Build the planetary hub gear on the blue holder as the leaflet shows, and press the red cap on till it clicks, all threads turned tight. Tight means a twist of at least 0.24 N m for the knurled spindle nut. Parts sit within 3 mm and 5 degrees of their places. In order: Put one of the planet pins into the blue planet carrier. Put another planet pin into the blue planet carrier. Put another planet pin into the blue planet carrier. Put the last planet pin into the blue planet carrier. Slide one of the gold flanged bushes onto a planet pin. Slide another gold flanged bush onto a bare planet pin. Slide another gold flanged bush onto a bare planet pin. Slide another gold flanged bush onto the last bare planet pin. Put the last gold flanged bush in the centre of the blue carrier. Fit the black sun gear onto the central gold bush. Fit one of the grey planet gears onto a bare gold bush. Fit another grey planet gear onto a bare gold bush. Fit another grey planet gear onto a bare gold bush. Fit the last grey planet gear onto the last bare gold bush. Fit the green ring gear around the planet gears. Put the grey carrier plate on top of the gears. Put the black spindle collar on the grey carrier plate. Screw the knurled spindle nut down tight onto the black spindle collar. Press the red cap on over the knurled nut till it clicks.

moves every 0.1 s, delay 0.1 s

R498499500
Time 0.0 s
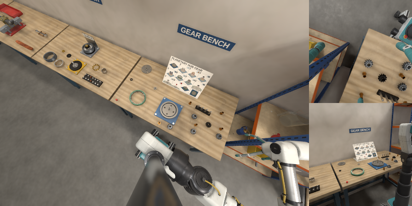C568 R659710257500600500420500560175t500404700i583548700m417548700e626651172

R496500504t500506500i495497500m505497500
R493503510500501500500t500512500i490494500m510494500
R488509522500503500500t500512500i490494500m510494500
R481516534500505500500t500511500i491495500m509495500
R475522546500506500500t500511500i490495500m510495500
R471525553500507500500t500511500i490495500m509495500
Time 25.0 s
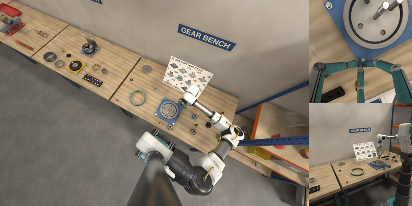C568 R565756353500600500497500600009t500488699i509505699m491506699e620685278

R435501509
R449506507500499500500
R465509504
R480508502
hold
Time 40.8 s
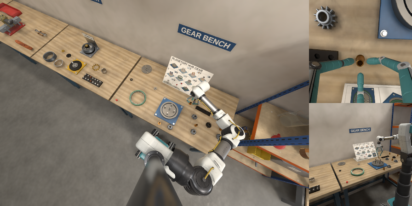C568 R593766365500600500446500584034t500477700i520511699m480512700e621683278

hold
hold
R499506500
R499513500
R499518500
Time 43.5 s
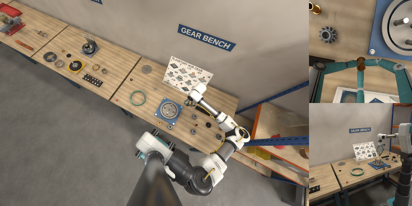C568 R579754354501600500435500576015t500487699i513508699m489507699e625680275

R441491458499484500500t500512496i484491494m516491494
R438492461499484500500t500510497i487492495m513492495e494502509
R435493467499485501500t500508498i489493496m511494496
R433493474499485501500
R433495486499486501500
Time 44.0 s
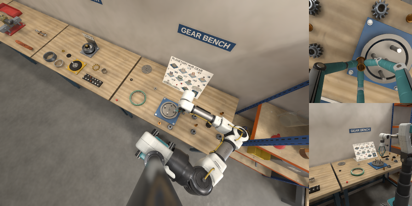C568 R556751338501600500420501560015t500487699i514508699m489507700e623681277

R436498497499488500500
R449503503500491500500
R464507504500494500500
R480507502
R491504500500498501500
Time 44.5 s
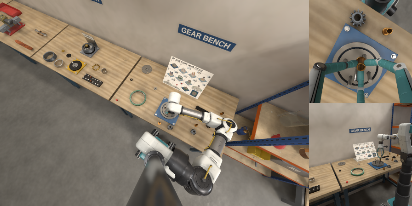C568 R534751335501600500412501547015t500487699i514508699m489507700e612684289

R496501500
hold
hold
hold
hold
R499499501
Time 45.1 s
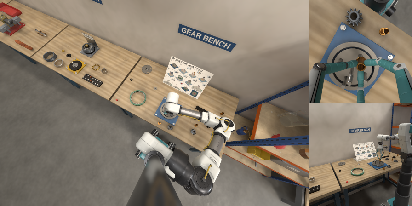C568 R532752336500600500411500546015t500487699i514508699m489507700e611685290

hold
Ri488494495m510493496
hold
hold
R499500499
R500502499501500499500
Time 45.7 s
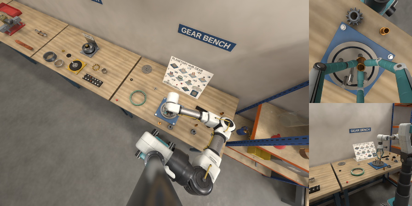C568 R532752336500600500411500546015t500487699i513508699m489506700e611684290

R500504499
R500505499
R499506499
R499507500
R499507500
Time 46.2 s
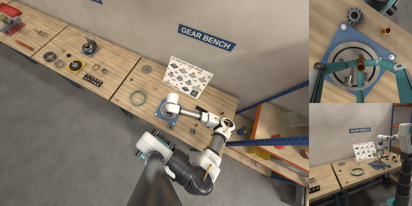C568 R532754336501600500411500546015t500487699i513508699m489506700e611685290

R499507500
R499506500t500509497i490493496m511495496
R499506499
R498506499
R498507500
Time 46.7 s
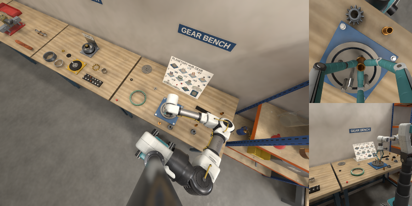C568 R532757336501600500411500546015t500487699i514508699m489507700e611687289

R498507500
R499507500
R499506500
R499506500
R499507499
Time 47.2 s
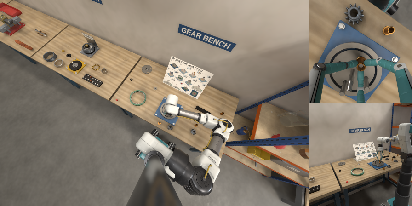C568 R532760336501600500411500546015t500487699i514508699m489507700e610688289

R499507499
R499507499
R498506500
R498506500
R498507500
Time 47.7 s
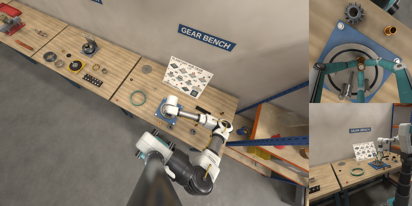C568 R533763336501600500411500546015t500487699i514508699m489507700e610690288

R499507500
R499507500
R499505500
hold
hold
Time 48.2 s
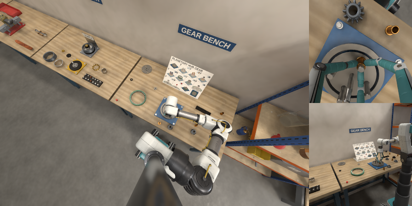C568 R532765336501600500411500546015t500487699i514508699m489507700e610691287

Ri488494496m510493496
hold
Rt500509497i486493496m512492496
Rt500511497i485492495m513491495
Rt500505498i492496497m507496497
R499500500499500500500t500499500i500500499m500501500
R499496500i501500500m499501500
R499488500t500498500i501501500m499501500
R499475500t500498500i502501500m498500500
R501459500t500497500i502501500m498501500
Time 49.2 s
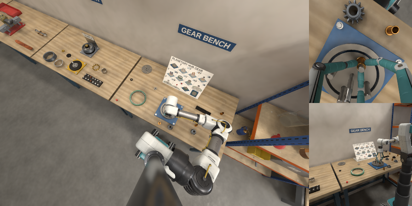C568 R533765336500600500411501546019t500485699i515509699m487508700e610691288

R512452500t500495500i504502500m495503500
R530455500500500500500t500493500i505503500m493504500
R548466500i503502500
R560481500
R567494500
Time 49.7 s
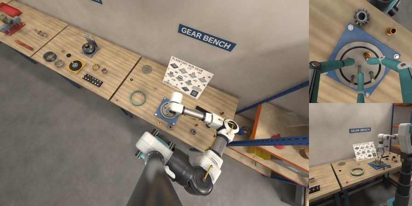C568 R540749336500600500411500546033t500477699i521512699m480512700e616682285

R569502501
R570506501
R571507501
R571508501
R571509501e522490460
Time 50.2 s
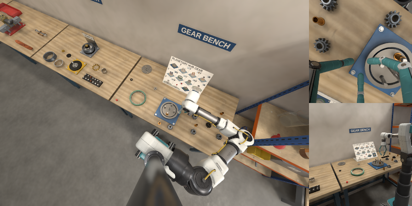C568 R567749337500600500411500546035t500477699i521512699m479512700e629679269

R570509501
R571509500
R570508500
R571508500
R570508501
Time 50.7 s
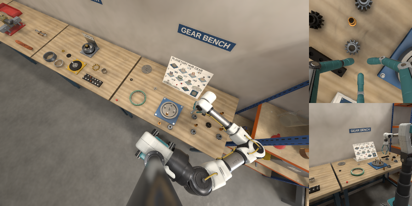C568 R595753337500600500411500545035t500477699i521512699m479512700e636675255

R570508501
R570508500
R571508500
R571508500
R571508500e502496497
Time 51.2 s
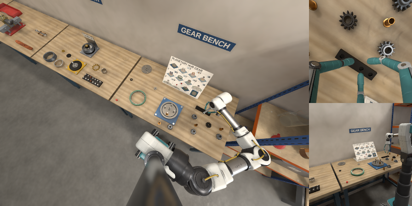C568 R624757338500600500411500545035t500477699i521512699m479512700e638674248

R571508501e501495501
R570508501
R568508501
R565509501
R555511500
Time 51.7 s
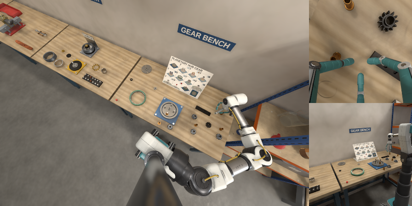C568 R652761338499600499411500545035t500477699i521512699m479512700e638673249

R540514500
R524513499
R511508499
hold
hold
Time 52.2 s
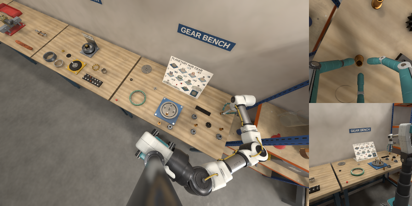C568 R668766338500600500411500545035t500477699i521512699m479512700e636675253

hold
hold
R499505501
R499512502
R499518502
R498518501t500502500i499499500m503498499
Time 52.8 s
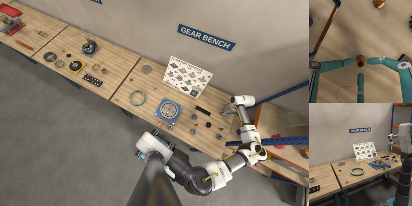C568 R669767339500600500411500546035t500477699i521512699m479512700e635675254

R498513500t500504500i497498500m505497499
R498507500t500504500m504497500
Rt500504500i497498500m503498500
Rt500504500i497498500m503498500
Rt500504500i497498500m504498500
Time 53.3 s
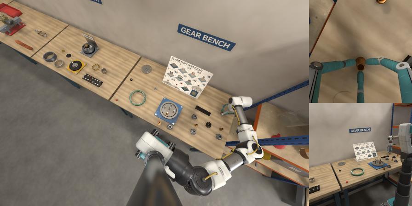C568 R668773339500600500411500546025t500481699i517510699m484509699e634678256

Rt500504500i497498500m504498500
Rt500504500i497498500m504498500
Rt500499500i497498500m500499500
Rt500502499i498499499m503498499
Rt500507498i492496497m509495497
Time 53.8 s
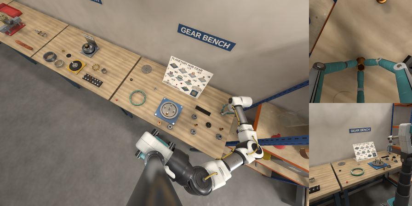C568 R668773339500600500411500546018t500485700i514508699m487507700e634678256

Rt500510497i490495496m512494495
Ri490494497m511494496
hold
R498498499t500507498i490494496
hold
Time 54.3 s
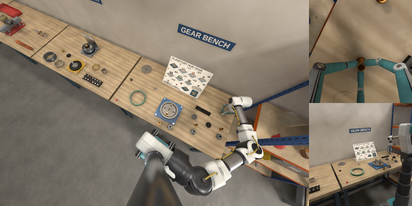C568 R669773339500600500411500546015t500487699i514508699m489507699e634678255

hold
hold
R497490500
R493482501500500501500
R480474504500499501500e504487495
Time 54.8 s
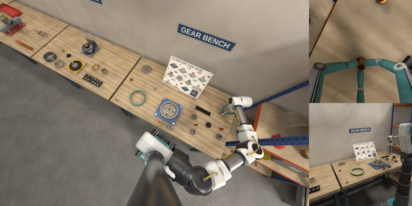C568 R668772339500600500411500546015t500487699i514508699m488507699e634678255

R463472507500497500500
R447474510500495500500
R437478513500494500500
R431483514500493500500
R429485515500493500500
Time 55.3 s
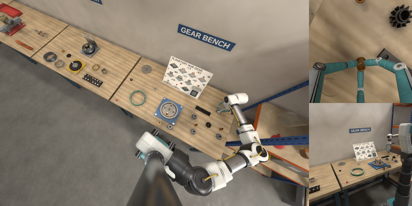C568 R652763342500600500409500541015t500487699i514508699m488507699e636674253

R428487515500493500500
R428487514500493501500e495500515
R428487514500492501500e494498518
R429487515500492501500
R429487515500492500500
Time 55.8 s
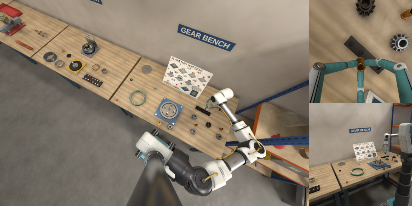C568 R624758348500600500405500532015t500487699i514508699m488507699e635674257

R429487515500492500500
R428487515500492500500
R428487514500492501500
R428487514500491501500e483499533
R428488513500491501500
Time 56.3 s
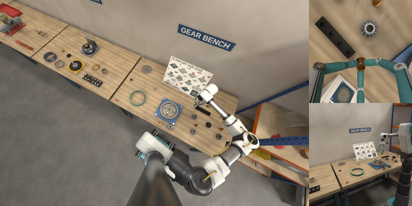C568 R597754354500600500402500521015t500487699i514508699m488507699e630675267

R428488511500492500500
R427488509500492500500
R427487507500492500500
R427486504500492500500
R427487500500492501500
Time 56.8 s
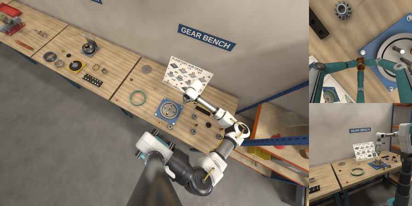C568 R569749358500600500400500510015t500487699i514508699m488507699e622675281

R427487496500493501500
R428488491500493500500e472498529
R429490487500493500500e471498528
R432498485500494500500
R439507485500494500500
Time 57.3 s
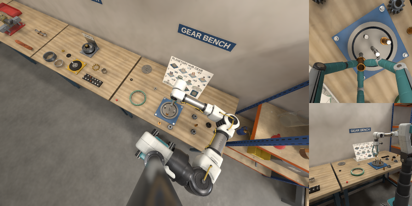C568 R541745356500600500400500500015t500487699i514508699m488507699e611675293

R455515488
R472518493
R486514496
Rm511495496
hold
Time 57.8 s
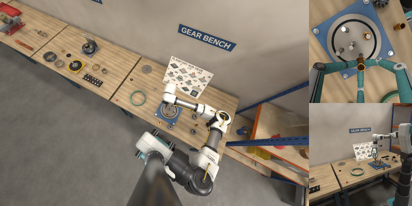C568 R528750352500600500400500495015t500487699i514508699m488507699e603678299

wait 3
R498499500
R498500500
hold
R498500500
hold
hold
